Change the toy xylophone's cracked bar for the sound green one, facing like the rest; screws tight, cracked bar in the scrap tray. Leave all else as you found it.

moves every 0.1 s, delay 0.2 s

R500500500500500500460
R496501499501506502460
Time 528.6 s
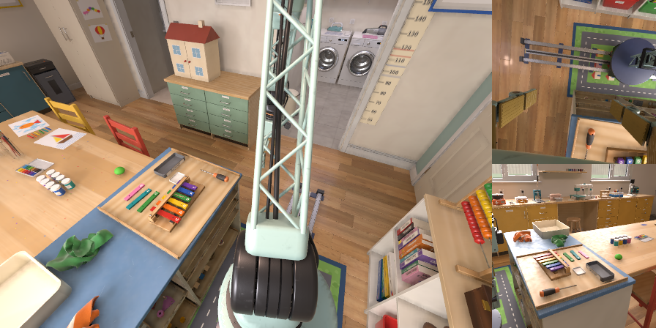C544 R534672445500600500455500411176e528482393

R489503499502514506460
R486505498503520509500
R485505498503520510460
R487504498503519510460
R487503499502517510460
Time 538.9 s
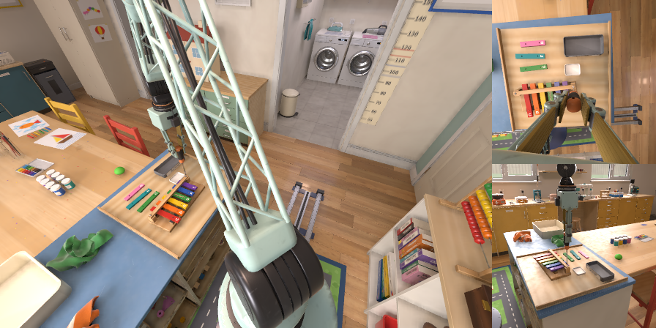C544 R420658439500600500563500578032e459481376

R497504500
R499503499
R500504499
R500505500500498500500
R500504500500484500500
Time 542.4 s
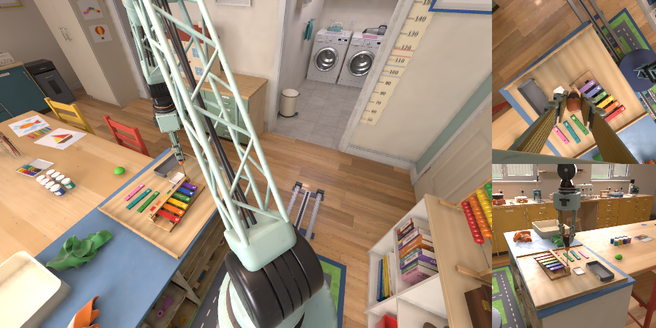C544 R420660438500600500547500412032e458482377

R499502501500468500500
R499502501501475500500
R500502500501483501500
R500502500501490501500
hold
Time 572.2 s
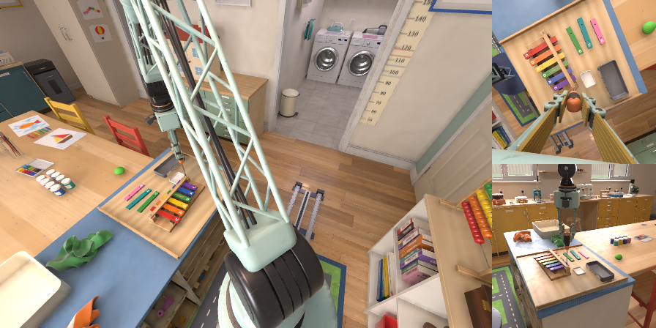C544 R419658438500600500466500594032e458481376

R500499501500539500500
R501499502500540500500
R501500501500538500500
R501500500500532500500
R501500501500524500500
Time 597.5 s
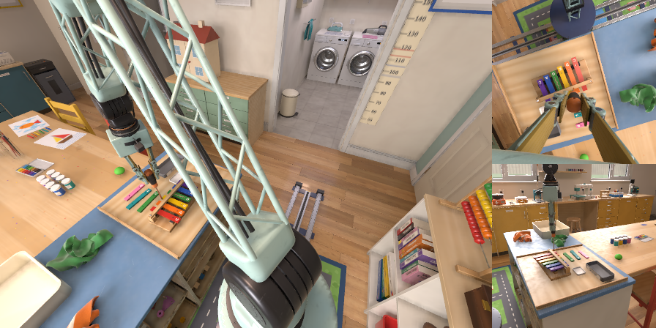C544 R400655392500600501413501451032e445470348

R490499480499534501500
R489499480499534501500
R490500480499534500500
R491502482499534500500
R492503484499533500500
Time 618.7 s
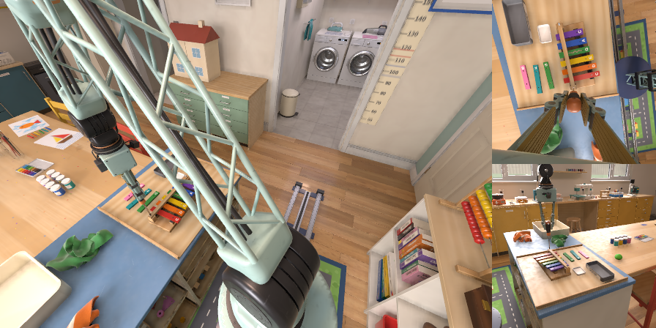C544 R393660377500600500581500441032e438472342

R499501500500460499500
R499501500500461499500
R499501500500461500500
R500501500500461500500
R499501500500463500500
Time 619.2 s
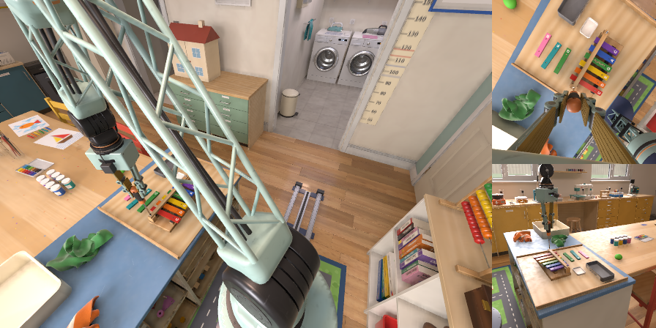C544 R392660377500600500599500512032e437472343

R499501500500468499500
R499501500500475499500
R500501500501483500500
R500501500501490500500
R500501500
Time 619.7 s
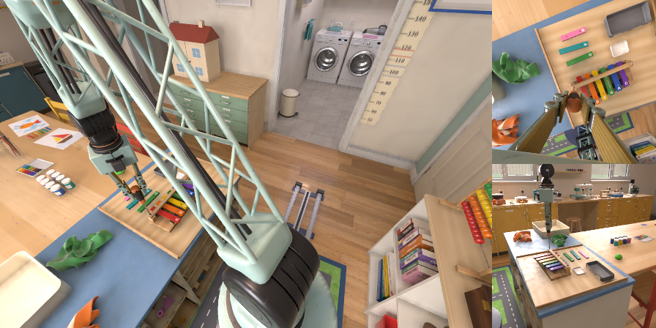C544 R392660377500600500580500560032e437472343

hold
hold
R501499500500500500500
R500497500
R500496500
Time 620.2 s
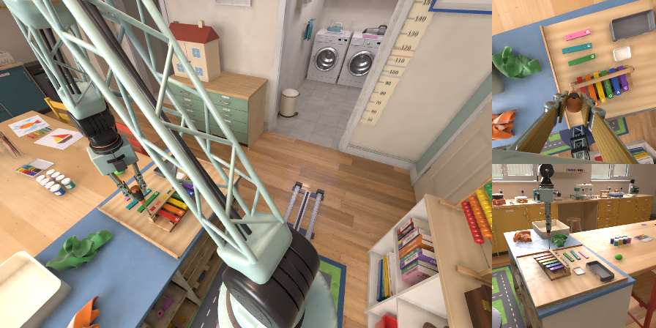C544 R392660377500600500577500564031e437472343

R500495499500503500500
R500497500500518500500
R501499500500533500500
R501500500500539500500
R502500500500539500500
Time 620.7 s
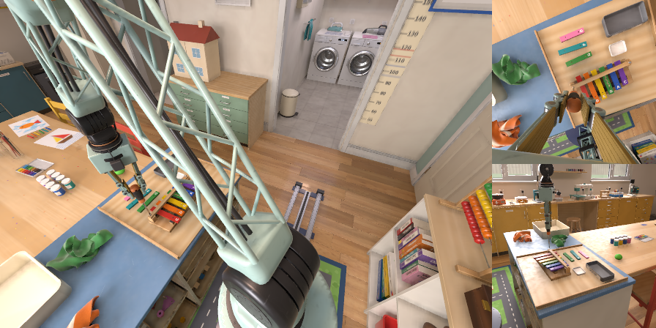C544 R392658377500600500587500549031e438471342

R502499500500539500500
R501500500500539500500
R501500499500538500500
R501500499500538500500
R501500499500539500500
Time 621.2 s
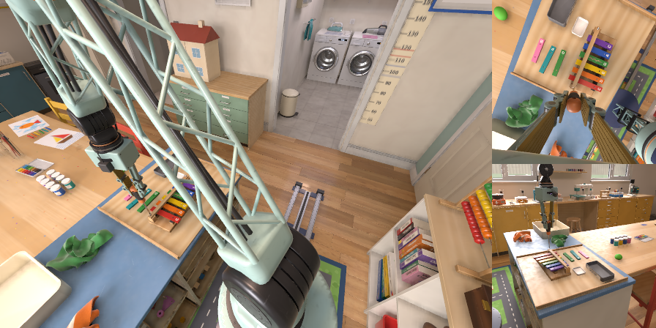C544 R393658377500600500597500476031e439471342

R501499499500539500500
R500499499500539500500
R500500498499539500500
R500500498499539500500
R500500499500538500500
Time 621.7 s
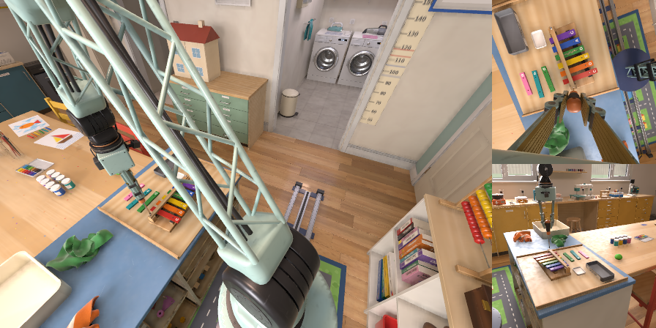C544 R393658376500600500554500416031e439470341

R500499499500539500500
R500500499500539500500
R500500499500539500500
R499500498500539500500
R499500499499539500500
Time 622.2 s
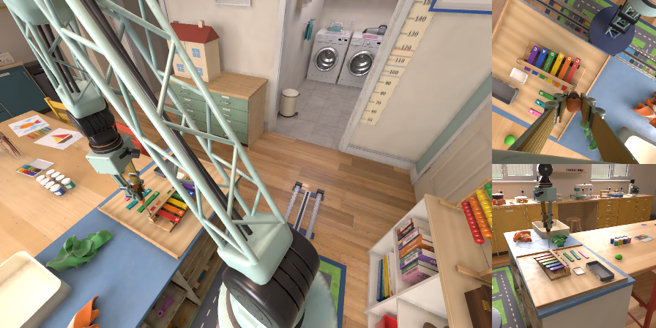C544 R393658376500600500483500401031e439470341

R499500499499539500500
R499500500500539500500
R498499499500538500500
R498499500500539500500
R499500500500539500500
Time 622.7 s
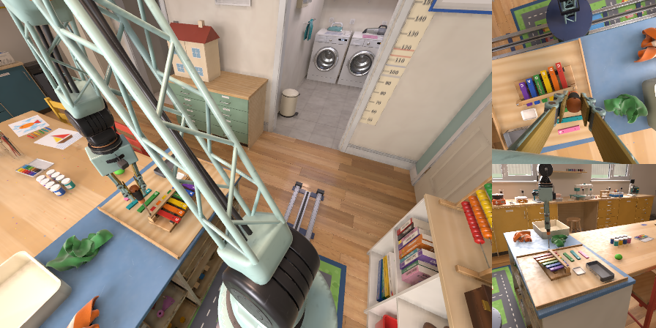C544 R393659375500600500420500440031e438471341

R499500500500539500500
R498500500500539500500
R498500501500539500500
R499500501500539500500
R499500501500539500500
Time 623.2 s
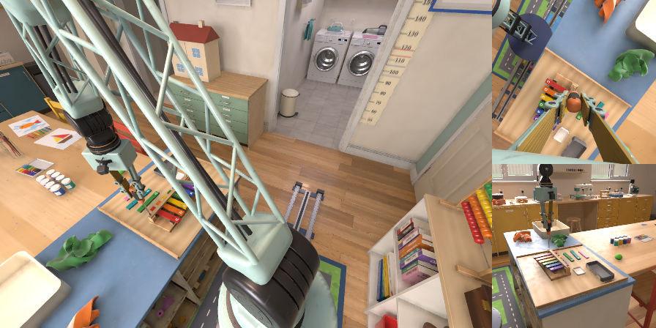C544 R392659375500600500402500518031e438471341

R499500501500539501500
R499500501500537500500
R500499501500531500500
R500499501500523500500
R500500501500515500500
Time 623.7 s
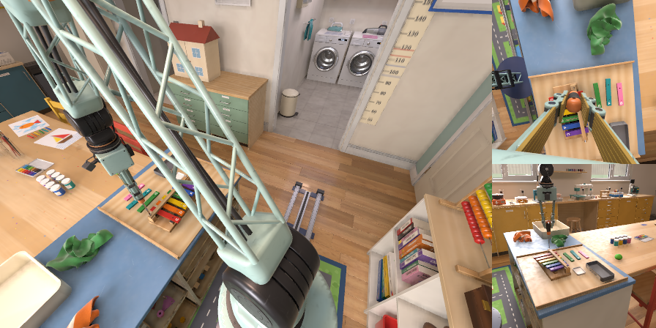C544 R391658376500600500436500577031e438471341

R500500500500509500500
hold
R500500500501501500500
R500500500
hold
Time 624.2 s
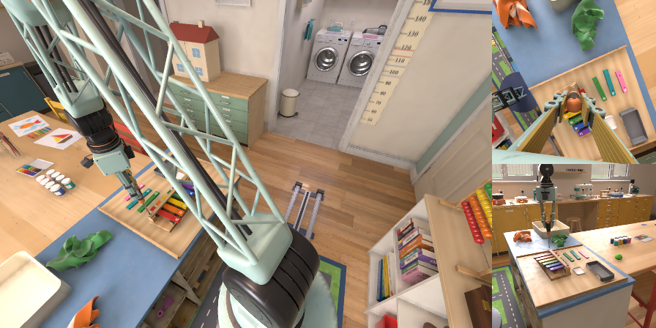C544 R391658376500600500450500586031e438471341

hold
R500501501
R500503502
R500505502
R500505500500494500500
R500503500500479500500
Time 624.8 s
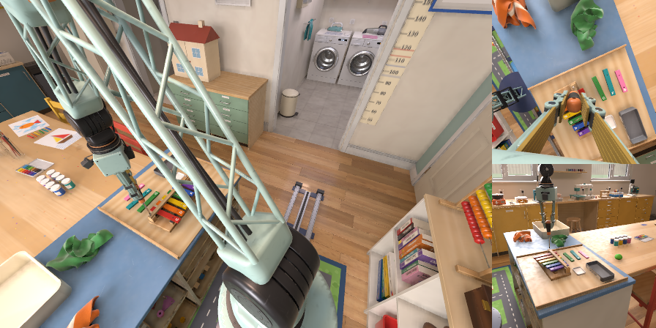C544 R391659376500600500450500586031e437471341

R500502499500466500500
R501502499500461500500
R501502498500460500500
R501502499500460500500
R501502499500461500500
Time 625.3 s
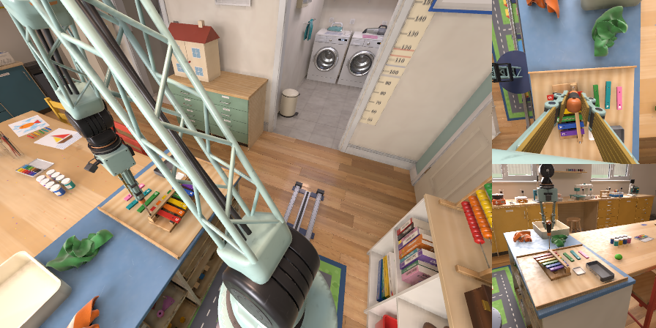C544 R391660376500600500414500550031e437472342

R501502499500461500500
R502502499500460500500
R501502500500460499500
R501502500500460499500
R502502500500461499500
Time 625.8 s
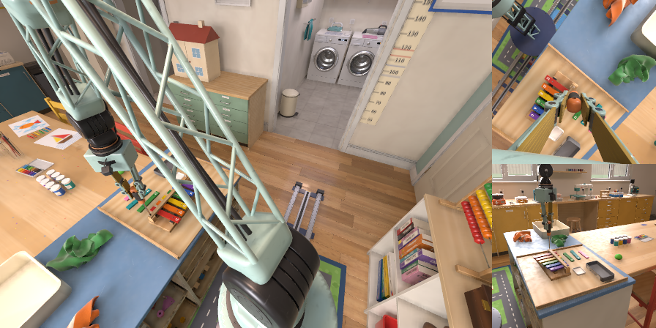C544 R392660376499600500403499478031e437472342

R502502500500461500500
R502502501500461499500
R501502501500460499500
R501502501501460499500
R501502501501461499500
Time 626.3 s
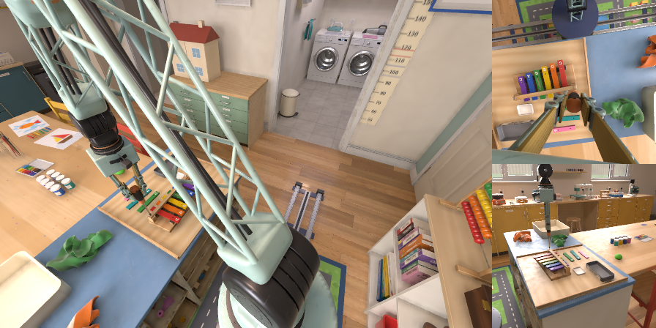C544 R392660376499600500438499422031e438471342

R501502501501461499500
R501502501501461499500
R501502501501460499500
R501502501501460499500
R500502501501460499500
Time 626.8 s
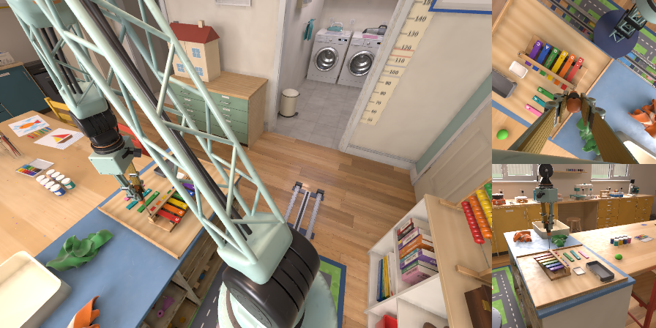C544 R393660376499600499508499400031e438472343

R500502501501461500500
R500502501501460500500
R500502501501460500500
R499502501501461500500
R499502501501460500500
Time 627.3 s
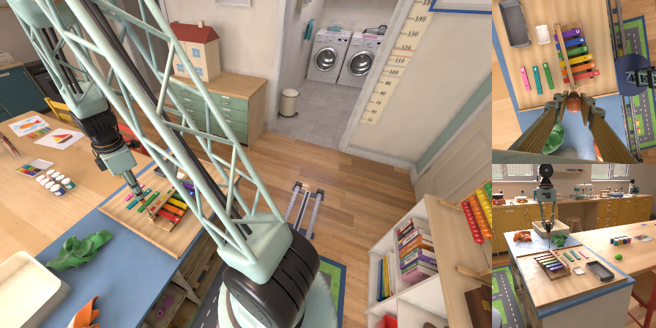C544 R393660377500600499574500433031e438472343

R499502501501460499500
R499502500501461500500
R499502500501460500500
R499502500500460500500
R499502500500464499500
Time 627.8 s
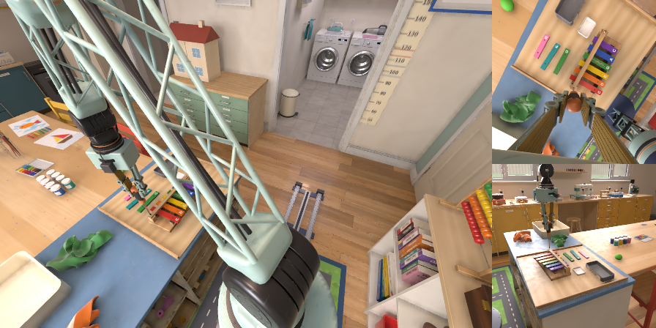C544 R392660377500600500600500501031e438472343

R500502500500470500500
R500502499501477500500
R500502500500485500500
R500502500500492499500
R500502500
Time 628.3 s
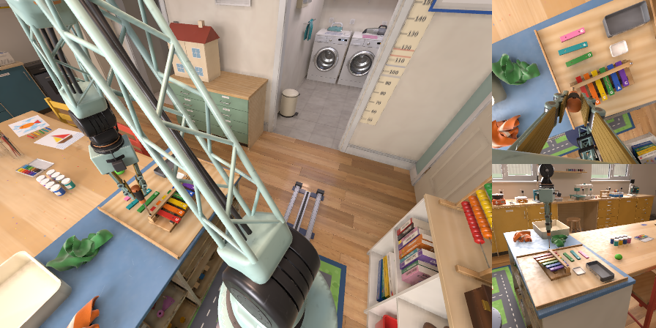C544 R392660377499600500579501561031e438472343

hold
hold
R500500499
R501498499
R501496500
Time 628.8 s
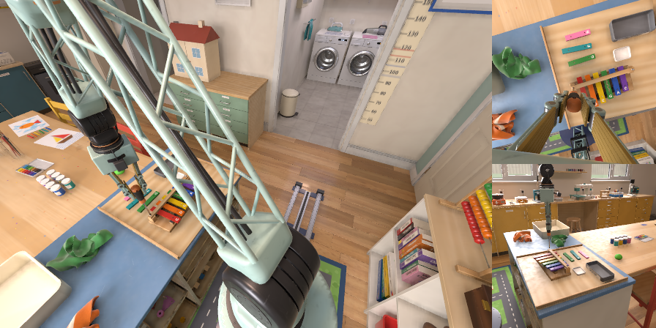C544 R392660377500600500577500564031e437472343

R500495500500503499500
R500497500500517499500
R501499500500533500500
R502500500500540500500
R502500500500540500500
